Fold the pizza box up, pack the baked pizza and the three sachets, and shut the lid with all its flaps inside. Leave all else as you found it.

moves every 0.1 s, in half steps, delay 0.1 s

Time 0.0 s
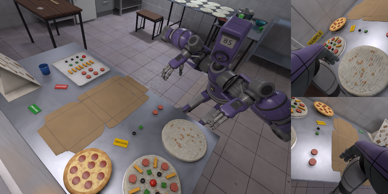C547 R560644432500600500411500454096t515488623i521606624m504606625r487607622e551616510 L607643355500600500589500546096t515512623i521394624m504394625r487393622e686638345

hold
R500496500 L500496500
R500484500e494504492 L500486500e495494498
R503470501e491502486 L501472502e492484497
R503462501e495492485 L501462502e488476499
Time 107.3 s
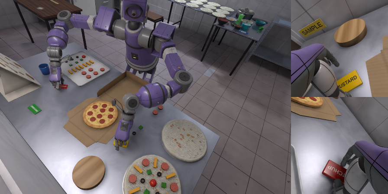C547 R381688432500600500509500400021t517521607i517570607m506544565r490541557e375618527 L490682339500600500518500598048t515497625i515410626m506456574r490460566e562626398

R508408494
R519404484
R547434460m500501499r500501499
R575470440e489540434
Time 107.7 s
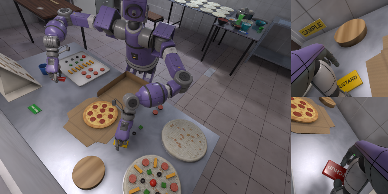C547 R384671430500600500509500400021t517521607i517571607m506545563r490542557e375615528 L490682339500600500518500598048t515497625i515410626m506456574r490460566e562626398

R586492430e491550416 L500502500
R587496427e497552406
R590500428e505550398
R592500427e514546394
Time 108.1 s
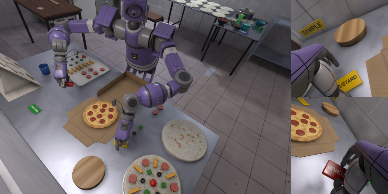C547 R405669413500600500509500400022t517521607i517571607m506546563r490543556e373628505 L490682339500600500518500598048t515497625i515410626m506456574r490460566e562626398

R592502427e523542391
R592500427e532534390
R588500429
R588500429
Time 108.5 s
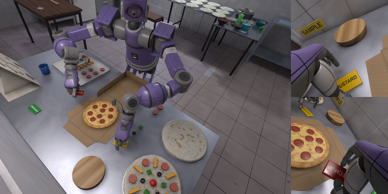C547 R423669399500600500509500400022t517521607i517571607m506546563r490543556e378634487 L490683339500600500518500598048t515497625i515410626m506456574r490460566e562626398

R591506430
R584518435
R558552455
R531584476e527536487
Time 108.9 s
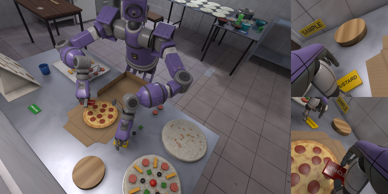C547 R442674384500600501509501400022t517521607i517571607m506546563r490543556e392641464 L491682339500600500518500598048t515497625i515410626m506456574r490460566e562626398

R510580493
R501552497
R500532500
R498518501
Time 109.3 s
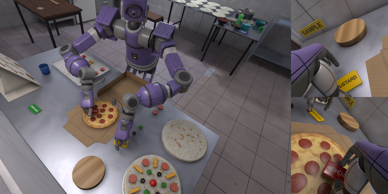C547 R444686383500600500509500400022t517521607i517571607m506546563r490543556e394646465 L490682339500600500518500598048t515497625i515410626m506456574r490460566e562626398

R498510501
hold
hold
hold
Rt499501500i500498500 L502526504t500497497i500505492
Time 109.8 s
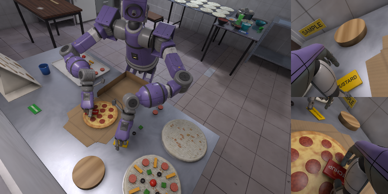C547 R443688383500600500509500400022t517521607i517571607m506546563r490543556e394647466 L490682339500600500518500598048t515497625i515410626m506456574r490460566e562626398

R500498500t500500499i500499500 L503550507499498498500t500492490i500511484e499516503
R500494500t500499500i500501500 L503546505t501489483i501511484e496512502
R500488500t500498500i500502500 L501526502500500500500t501491485i501509490
R500474500t500497501i500503500 L501516502t501490491i502510496
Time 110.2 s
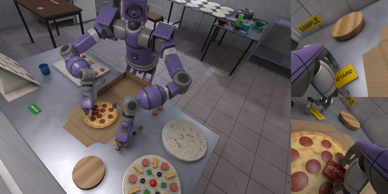C547 R443687383500600500509500400022t517521606i517571607m506546563r490543556e394647466 L491690340500600500517500598031t516486612i516422609m506456574r490460566e562629399

R498460501t499494502i499507500m500499504r500499503 L501514502t501490497i501507499
R489430501500502500500t498490509i498511509m500499506r500499505 L500510500t500495499i500505500
R471414500500508500500t498488514i498515517m500500506r500499505 L500508500t500502500i500501500
R437434499500516500500t499490514i499512515m500500506r500499506 L500508500t499500500i500503499m500500499r500500499
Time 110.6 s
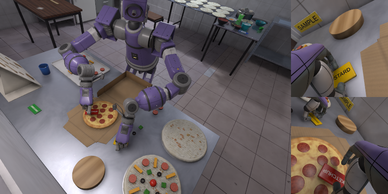C547 R443678383500600500508500400032t516514610i516579610m506545566r490542558e393643465 L491692340500600500518500598021t517479606i517429608m506456574r490460566e562630399

R402470498500524500500t501493508m500499505r500499505e467472529 L500508500t500498500i501504499m500500497r500500497
R386494499500528500500t501498503m500499504r500499504e466480541 L500506500t500495499i501505499
R383498501500528500500 Lm500500497r500500497
R385500500500528500500t500499500m500500501 Lm500500497r500500497
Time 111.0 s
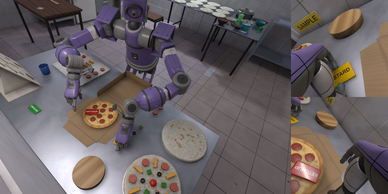C547 R424669383500600500492500400048t516504624i515591625m506544573r490541565e386637470 L491693340500600500518500598021t516480606i517430607m506456571r490460564e562630399

R385502500501528502500 Lm500500497
R385502500501528502500t499499500 Lm500500497r500500497
R385500500500528500500 L502504499
R382500499500530500500e489486514 L502494499m500500497r500499497
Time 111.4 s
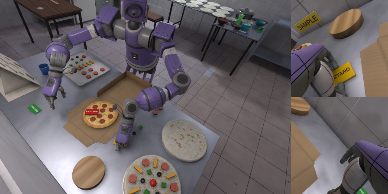C547 R399669383500600500472500404049t516503624i515591625m506544574r490540566e382635477 L491693340500600500518500598020t516479606i517430607m506456568r490460560e562630399

R382502499500530500500e491484509 L502478499
R385506500501528502500 L500450500i500506498m500500497r500499498
R396516501499526503500 L498428501
R427554500498518501500 L493410508500502500500
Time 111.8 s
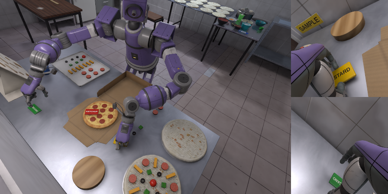C547 R370670383501600501449501414049t515503624i515591625m506544574r490540566e380633478 L491686340500600500518500598020t517479607i517430608m506456564r490459557e563626399

R460586499500510500500 L483402519500506500500i501506498m500499499r500499499e501454493
R487562500 L457434545500512500500
R500524500 L432468570500518500500
L420492583502522499500
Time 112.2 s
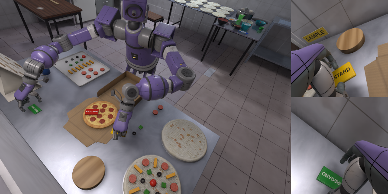C547 R362682383501600500444501417049t515503624i515591625m506544574r490540566e382637478 L484669347500600499524501597021t517479607i517430608m506455563r490458556e561620397

L418500583502524499500e457500489
R500500500 L420508583500522500500e454502491
L424518578500520500500e450510493
L448554554502514499500e462530498
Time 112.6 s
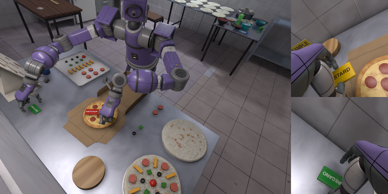C547 R362682383500600500444500417049t515503624i515591625m506544574r490540566e382637478 L467670365500600499540501592021t517479607i517430608m506455563r490458556e551621395

L472588529503508501500e478546504
L491576509501504502500
L499552503
L500528500
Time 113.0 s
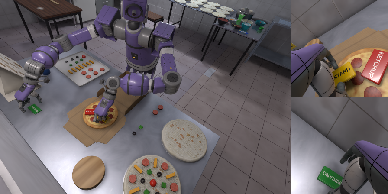C547 R363682383500600500444501417049t515503624i515591625m506544574r490540566e382637478 L461684371500600500545500589021t517479607i517430608m506455563r490458556e548629396

L501518502
L500508500
hold
hold
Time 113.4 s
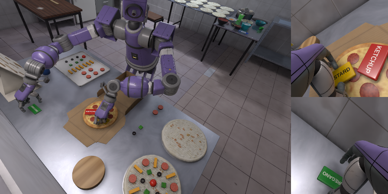C547 R363682383500600500444501417049t515503624i515591625m506544574r490540566e382637478 L461688371500600500545500589021t517479607i517430608m506455563r490458556e548631396

hold
R498528501500502500500t500503497i500494492 Lt500499499i500503499
R497552504500504500500t501508491i501488484 L500498500t499500500i500501500
R499546503t501512484i501489484 L500494500t500501500i500499500
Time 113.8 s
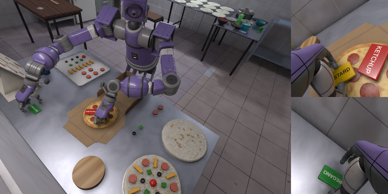C547 R362686383501600500443501418044t515505623i515585621m506544574r490540566e382638478 L461688371500600500545500589021t517479607i517429608m506455563r490458556e548631396

R498524501t501510485i502491490 L500488500t500502500i500498500
R500516500t500510491i501490497 L500476500t500503500i500498500
R501512502t501510497i501494499 L504458498t499504500i499496500m500500501r500500501
R500510500t500505500i500495500 L515426490503502505500t498508505i498491504m500501505r500501505e531460496
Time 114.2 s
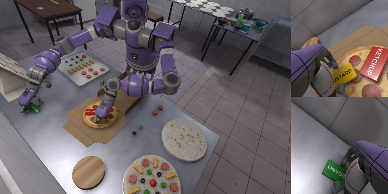C547 R362692383501600500442501418023t516519607i517571608m506544574r490540566e383640478 L461684371500600500545500589025t517481607i517427608m506455563r490458556e548630396

R500508500t500499500i500499500 L535406481509506514500t499511512i499487513m500502507r500501505e558452501
R500510500t500500499i501496498m500500499r500500499 L563434465516512524500t499513515i499487516m500501507r500501505e597474518
Rt500502499i501496498m500500497r500500497 L584482453520516533500t500516511i500485511m500500506r500501505e619500536
Rt500504499i500495499 L580542455519514531500t500516505i500487504r500501504
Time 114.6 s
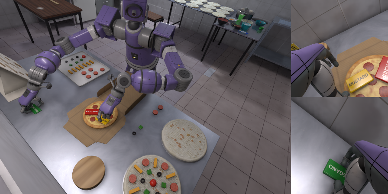C547 R362693383501600500442500418022t516520606i517570607m506544573r490540565e384641478 L471669366488599508551499586046t515495621i515410623m506457571r490459562e560622397

Rt500504500i500495500m500500497r500500497 L558578468513508523500t501514501i501490500r500501503
R500504500t500503499m500500497r500500497 L530562484506504513500i500492499m500500501
Rm500500497 Lt500504499i500495499r500500501
Rm500500497r500500497 L502502499
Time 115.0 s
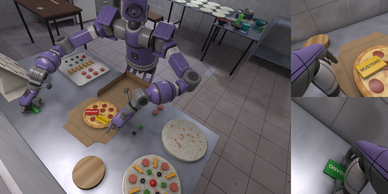C547 R362693383500600500442500418019t517522606i517569607m506544569r490540561e384641478 L481680361474595517556500583070t516512623i515395624m506457574r490460566e575628404

L500502500
R501492502m500500497r500501497
R501478502
R499450498m500500497
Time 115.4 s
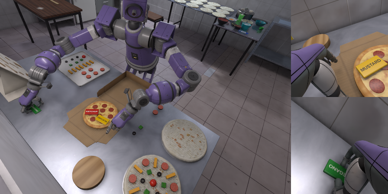C547 R362692383500600500442501418019t517522606i517569608m506544566r490541558e383641478 L481680361474595517556500583071t515512623i515395624m506457574r490460566e575628404

R502428499m500501498r500501499e487468502
R513406500e484460503
R530402503500498500500
R570434507500494500500
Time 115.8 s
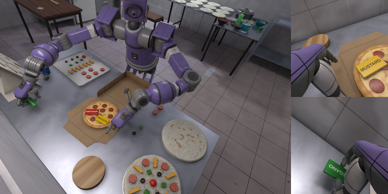C547 R366673384500600500443500418019t517522606i517569608m506545563r490542556e380633479 L481680361474595517556500583071t515513623i515395624m506457574r490460566e575628404

R604470510500490500500
R622494510502488499500
R625500511502488499500
R627502510502488499500t500504499i501494498m500500499r500501499e511510481
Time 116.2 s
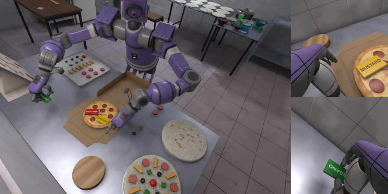C547 R387669386500600500448500414019t517522606i517569608m506545563r490542556e380634479 L481680361474595517556500583071t515513623i515395624m506457574r490460566e575628404

R624502509500488500500e515508475
R622500509500488500500
R625502511502488499500
R621500511502488499500
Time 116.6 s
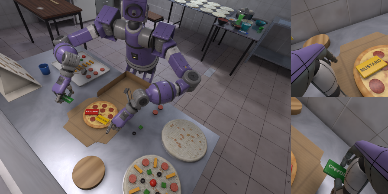C547 R417669388500600500457500410018t517523607i517568608m506545562r490543555e386638472 L481680361474595517556500583071t515513623i515395624m506457574r490460566e575628404

R622500510502488499500
R622500510499488498500e543512446
R625502511499488498500e548510444
R621504511502488499500e558512441
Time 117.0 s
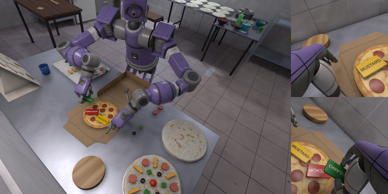C547 R440669391500600499464499407018t517523607i517568608m506545562r490543555e392640463 L481680361474595517556500583071t515513623i515395624m506457574r490460566e575628404

R617514508502488499500e565518445
R582552505500492500500e548530475
R546588504500496500500e528544502
R517580503e511538515
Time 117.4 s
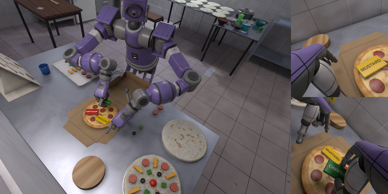C547 R462679392500600500471500404018t517523607i517568608m506545562r490543555e405647454 L481680361474595517556500583071t515513623i515395624m506457574r490460566e575628404

R504554503
R498530501
R500518500
R500508500
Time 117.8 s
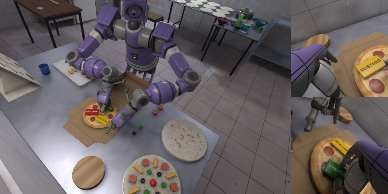C547 R463687393500600500471500404018t517523607i517568608m506545562r490543555e406651456 L481680361474595517556500583071t515513623i515395624m506457574r490460566e575628404

hold
hold
Rt500502499i500497499
Rt500501500i500499500
R499498498t500499500i500501500
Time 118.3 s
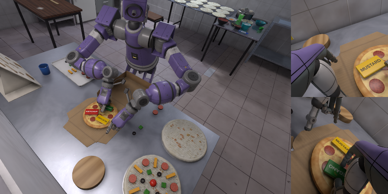C547 R463688393500600500471500404018t517523607i517569608m506545562r490543555e406651456 L481680361474595517556500583071t515513623i515395624m506457574r490460566e575628404

Rt500498500i500502500
Rt500497500i500502499
Rt500496500i500502499
Rt498491503i499509501m500499504r500498504
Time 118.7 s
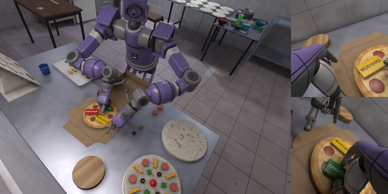C547 R463688392500600500471500404022t517521607i517571607m506545562r490543555e406651456 L481680361474595517556500583071t515513623i515395624m506457574r490460566e575628404

Rt498488510i498513510m500499506r500499505
Rt499487515i499517518m500500507r500499506
Rt498482514i499518514m500500506r500499506
Rt499478507i500521507m500500505r500499505
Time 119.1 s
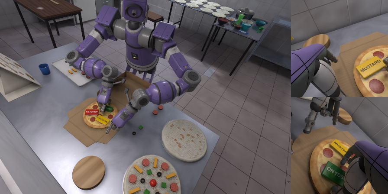C547 R463685392500600499471499404040t515508620i515583622m506544569r490542561e406651456 L481680361474595517556500583071t515513623i515395624m506457574r490460566e575628404

Rt500480500i502519499m500500504
Rt503483497i501509498
Rt503489497r500499501
Rt503492497i500504498
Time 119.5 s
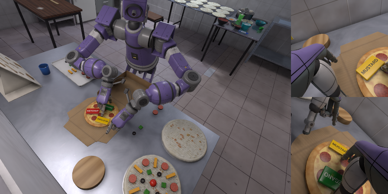C547 R463686392500600500471500404070t515489623i515604624m506544574r490541565e406650455 L481680361474595517556500583071t515513623i515395624m506457574r490460566e575628404

R500514504
Rt502496498i500503499
Rt504497499i500504499
Rt502500500
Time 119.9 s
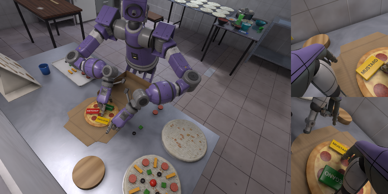C547 R463686392500600499471499404074t516485622i515606624m506544574r490540566e406651456 L481680361474595517556500583071t515513623i515395624m506457574r490460566e575628404

hold
Rt502501500
Rt501501500
R499510503
R499504503t502501500
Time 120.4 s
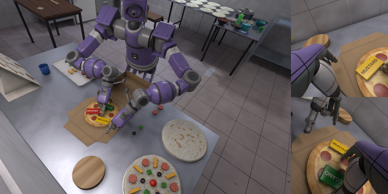C547 R463686392500600499472499404073t516487622i515606624m506544574r490540566e406651456 L481680361474595517556500583071t515513623i515395624m506457574r490460566e575628404

R498494501t499501500
R500478500t502500500
R495446494502502499500t501500501
R484412481505502496500t499500501i499500500e494452474
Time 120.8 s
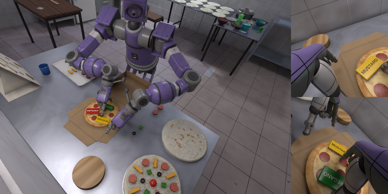C547 R462680392500600500471500404072t518488622i515606623m506544574r490540566e406648454 L481680361474595517556500583071t515513623i515395624m506457574r490460566e575628404

R463418455513506489500t500500501i500499500
R435458425522510485500
R425500412524510482500t498500500
R428530415524510480500t498500500
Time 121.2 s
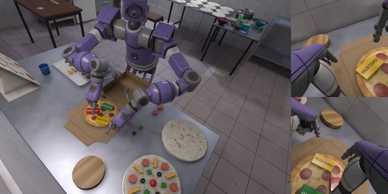C547 R453669381509599512467514407072t517488623i515605624m506544574r490540566e405641450 L481680361474595517555500583071t515513623i515395624m506457574r490460566e575628404

R448536438515508486500
R475522472506504495500
hold
hold
